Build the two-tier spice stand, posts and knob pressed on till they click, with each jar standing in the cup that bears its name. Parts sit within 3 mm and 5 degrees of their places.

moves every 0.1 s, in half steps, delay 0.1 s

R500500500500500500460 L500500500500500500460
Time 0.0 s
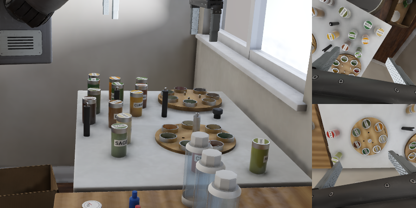C517 R536551562500600500463500593110e493475518 L462552657500600500463500593110e420454700

R498502504500492500460 L501506494500494502460
R497506508500480502460 L502514486498482504460
R494512513498464504500 L503528474495468509460
R492518519498450504460 L507538465493454511460
R491522525498438504464 L508550457490444515500
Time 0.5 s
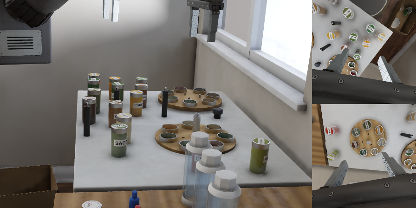C517 R535553565498600499443500583066e494475520 L463556652495600497446500584065e427458699

R489524527496430503500e506494531 L508554451486438514500
R489524527493426505500e505490539 L509556445484434514500
R486524529494424503500e505492539 L511556445483432510500
R488524529494424503500e506496535 L511556445483432510500
R489524527494424501500e504496535 L511556443481432508500
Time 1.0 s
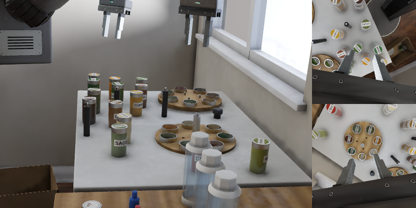C517 R532559572498600492405500533044e496473529 L465570639490597479409500542044e441473703

R491524527494426501500e506498533 L515554443479432505500
R489526527494426501500e513510526 L515556445480432501500
R490524529494426499500 L517554446478432499500
R491524527494424499500 L517556444478432497500e539560495
R492524529494422497500 L521554446478430495500e539556481
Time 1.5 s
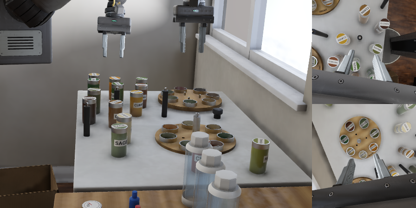C517 R530565579504599487405500469044e498474536 L469584625506592461401500485044e451489705

R490524529494424497500e512514516 L521554448481430494500e543552463
R490524529495424495500e515518512 L518552452481436492500e542550451
R492526529497424496500e511512509 L518548456483440490500e543544435
R492526531497424496500e507508511 L516540466487450490500
R492524531497426496500e516522502 L511528475493464491500
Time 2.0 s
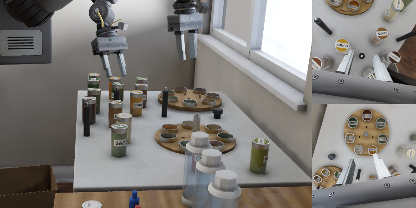C517 R528572586516598489444500417044e501477540 L474597614534584458423499436044e461500692

R490524533497426494500 L506516485495478493500
R492524533499426494500
R490524533499424494500
R490524535501424494500 L500500502
R490524535503424492500
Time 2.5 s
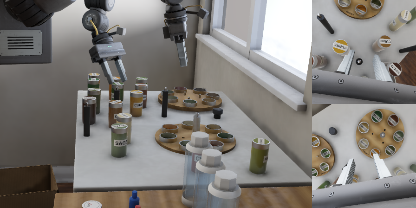C517 R526578594524597501506500400044e504482540 L475599612540582460430500429044e463501686

R490526535503424492500e510518485
R488524533503424494500e508518485
R486526534503424494500e515532480
R485524536505424495500e522550469
R485524536507424495500
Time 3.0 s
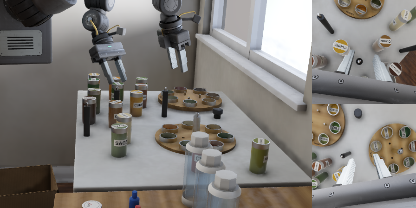C517 R523584603523595520566500425044e507489535 L475599612540582460429500429044e463502687

R486524532506424497500
R484524532506424497500
R482524534506424497500
R482524534506424497500
R482524534508424499500e511530505
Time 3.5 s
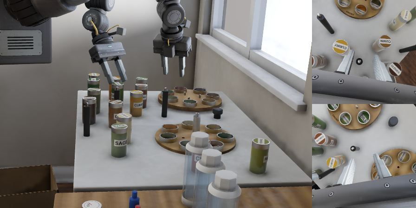C517 R519590611507594535598500480044e511499531 L475599612540582460429500429044e463502687

R482524532508422499500e510524515
R482524530508424501500e511522528
R480524530506424501500e512520536
R480522528506428503500e511516544
R483522524506432503500e508512549
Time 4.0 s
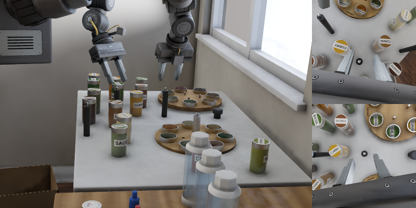C517 R514596619482591536590500544044e514504538 L475599612540582460429500429044e463501686

R486518518506444503500
R490514513504458502500
R493506509502476500500
R496502503500490500500
R498500500
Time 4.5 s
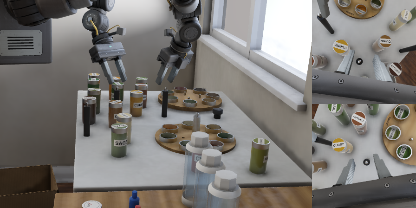C517 R512599622470590531572500570044e515505546 L475599612540582460429500429044e463502686

hold
hold
R504536502e510536503
R506572503e515564508
R504590501
R502576500
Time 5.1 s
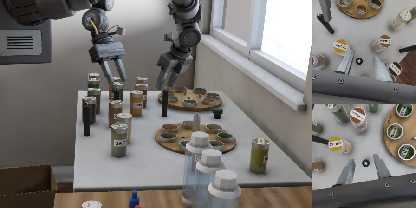C517 R513608622470590531572500570044e517515548 L475599612540582460429500429044e463502687

R500548500
R498522500
R500506500
hold
hold
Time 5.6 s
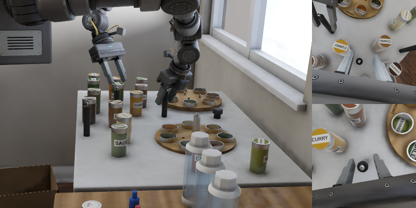C517 R513617622470590531572500569044e517520549 L475599612540582460429500429044e463502687

R500500500500500500460
R498498500500500500460
R498498500500500500460
R500500500500500500469
hold
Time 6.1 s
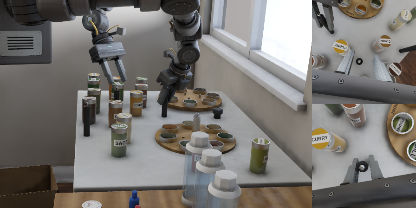C517 R513617622470590531572500569018e517520549 L475599612540582460429500429044e463502687

hold
R500498500
R501482504500502500500
R507464509500504500500
R517452524500514500500
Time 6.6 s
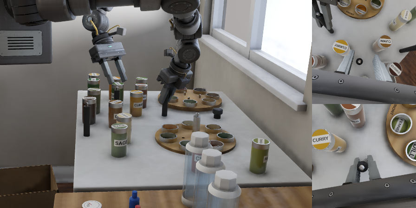C517 R513614623470590531573500568018e517518549 L475599612540582460429500429044e463502687

R527452540500522500500
R537460555500530500500
R546472564500536500500
R550484571500540500500
R550492571500540498500
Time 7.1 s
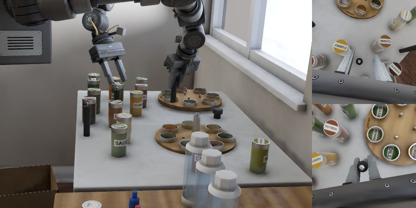C517 R523605636479590538588501547018e517516555 L475599612540582460429500429044e463502686

R550498569500540498500
R550500569502540498500
R550500569502540500500
R552500569500540500500
R552500567500540498500
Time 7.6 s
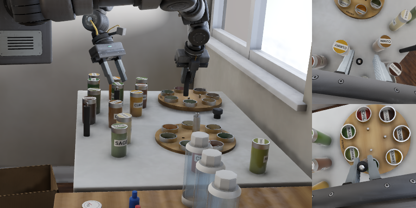C517 R536605653493590543599501515018e515521569 L475599612540582460429500429044e463501686

R550500567500540498500
R547502560500538498500
R540504553500532498500
R531508542500526498500
R524508531500518498500
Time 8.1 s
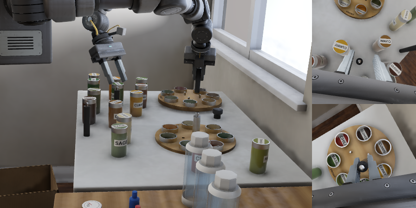C517 R546606668506590543599500485018e510526586 L475599612540582460429500429044e463501686

R512506516500510500500
hold
hold
hold
hold
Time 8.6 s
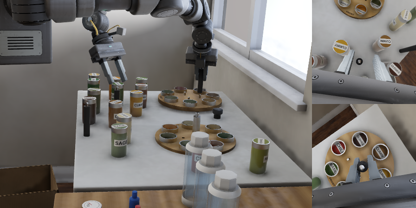C517 R548607670508590543598500481018e509527589 L475599612540582460429500429044e463502687

R502500500 L500502500
R502502500e500496502 Le504500497
R500502500e498494504 L500502500
Re499490504 Le508500499
Re499492504 Le510506499
Re497490506 Le510504499
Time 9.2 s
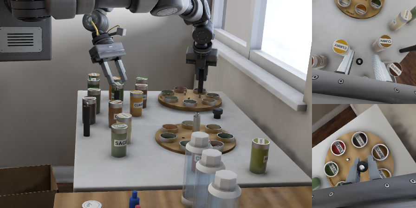C517 R548607670508590543598500481018e508525590 L475599612540582460429500429044e465502686

Re497488506 Le512506502
Re495488507 Le510506503
Re495488507 Le508504503
Re495490507 Le508504503
Re495490507 Le506504503
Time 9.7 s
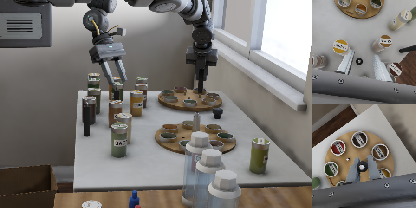C517 R548607670508590543598500481018e507523592 L475599612540582460429500429044e467503687

R500498500e495490507 Le503502504
Re495494505 L500498500e502502502
R500496500e498494502 Le502500502
hold
hold
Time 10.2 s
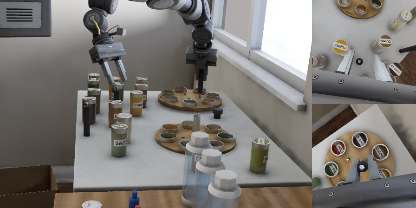C517 R548607670508590543598500481018e506521593 L475599612540582460429500429044e468503688

hold
hold
R502504502
R502512502
R502522502
R502524502
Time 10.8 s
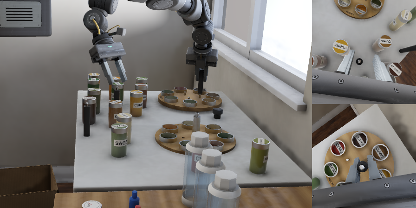C517 R548608670508590543598500481018e505523594 L475599612540582460429500429044e468503688

R500520502
R500514500
hold
R500502500
hold
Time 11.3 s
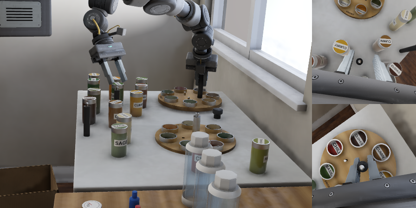C517 R548612670508590543598500481018e504526595 L475599612540582460429500429044e468503688

hold
R500512500
R500522500
R500528500
R500532500
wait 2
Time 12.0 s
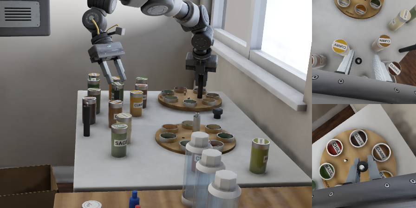C517 R548612670508590543598500481018e503527596 L474599612541582460429500429044e468503688

R500518500
R500506500
R500498500
R500494500
hold
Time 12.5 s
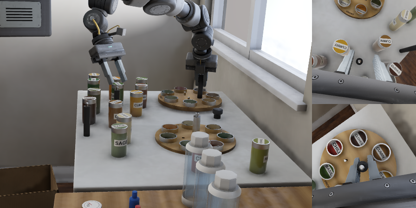C517 R548612670508590543598500481018e504526595 L475599612540582460429500429044e468503688

hold
L499534506
L501570510
L501586510e492602531
L501572506e486598534
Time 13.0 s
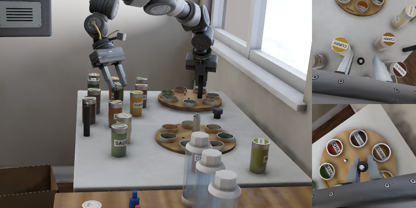C517 R548612670508590543598500481018e504525595 L475608613540582460429500429044e467515691

R500496500 L498548502e487572527
R500498500 L496524499e491540511
R500500500 L498506498e498510502
Le499504496
L500500500
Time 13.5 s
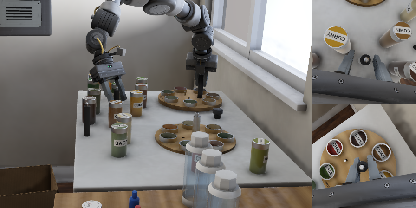C517 R548612670508590543598500481018e504526596 L475616613540582460429500429044e465525695

R500500500500500500516 L500498500500500500460
L500498500500500500460
L500500500500500500460
L500500500500500500461
hold
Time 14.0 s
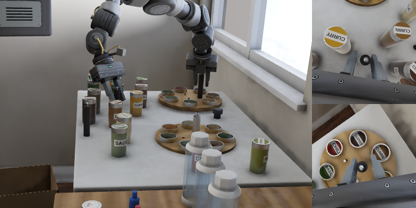C517 R549612670508590543598500481034e504526596 L475616613540582460429500429019e465525695

hold
R498496500 L500500500
R498480498
R496458498
R495432493500498500500
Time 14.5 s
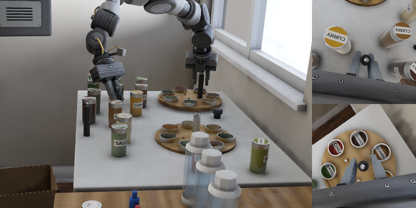C517 R548609670508590543598500481034e505523594 L475616614540582460429500429018e465524695

R486418486500494500510
R467426461504486501500
R439448438506478499500
R424474418506470499500
R414492413508468501500
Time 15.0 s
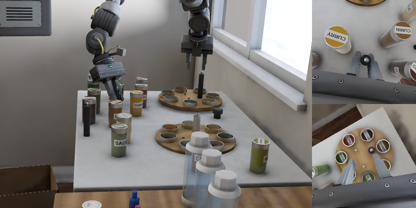C517 R538594659504589546600499495044e515508573 L475616614540582460429500429018e465524695

R411506410508466503500
R410508412508466503500
R411506410508466503500
R411506410508466503500
R411508408508466503500
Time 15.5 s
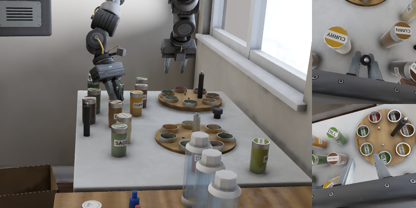C517 R516594638489585551597499523044e518507546 L475616614540582460429500429018e465525695

R413508410505466505500e497500413
R411508408505466505500e490502420
R411506408505464505500e488502422 L500498500
R409508408507464505500e484508421 L502482502
R411506408507466505500e482508423 L505462505
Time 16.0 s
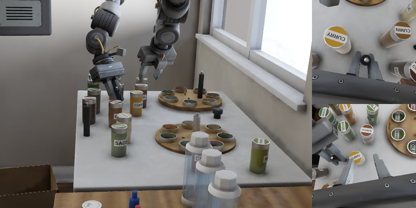C517 R494596615472582550587499550044e516508525 L475615614540582460429500429018e465524695

R411508408505466505500e483506429 L511438509
R411506408505466507500 L516418514
R411506408505466507500e475520430 L522406521
R411506406505466507500e471528428 L528404530
R413504406505468507500 L547428546
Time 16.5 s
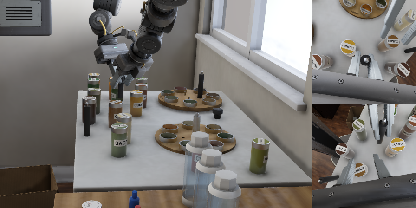C517 R472597592455578544569499572044e509512507 L480595618540582460429500429018e465503698

R415504411503468506500e467526439 L565462563
R420504415503470506500e467528443 L579488579
R431504427503472506500e473520456 L580498583
R445504441501478506500 L579504580
R459502457501484504500 L579506578
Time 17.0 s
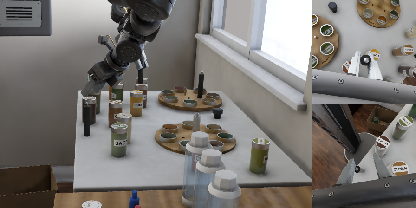C517 R454598573442574534550500587044e502517494 L498591636540582460429500429018e457500715

R479500477500492502500 L579512577
L579520580e487516525
L577528578500498500500
L575534578
L573540574
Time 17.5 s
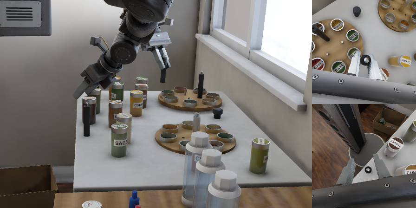C517 R451598570440573532547500588044e501517493 L517596655540582460430499429018e453505721

L574536572
L568534569
L561530560
L548524548
L534516535
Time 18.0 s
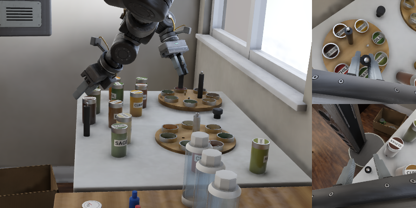C517 R451598570440573532547500588044e501517493 L533605671540582460430500429018e455514719

L518508518
hold
hold
hold
L502506500
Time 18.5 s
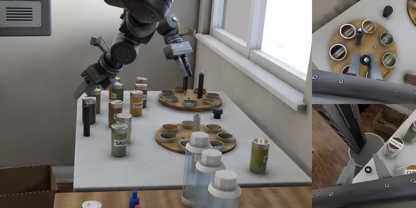C517 R451598570440573532547500588044e501517493 L535606673540582460430500429018e456515718

L502514500
L502522498
L500524500
L500522500
L500518500
